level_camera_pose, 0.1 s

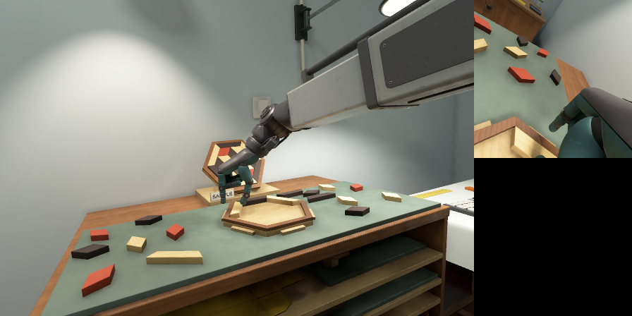R -23 185 616, -6 100 1, -99 -6 13, 17, tips 16 21 122, 15 72 123, 7 33 75, -8 29 69, -17 31 61. Base. Camera 1077, -1 13 99, 100 6 0
R494546404494600501401494513017t500500500i500500500m500500500r500500500l500500500 B500500500

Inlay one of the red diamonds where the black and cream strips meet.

R486545399494600501402494516031t499490500i500510500m500502506r500501503l500501506
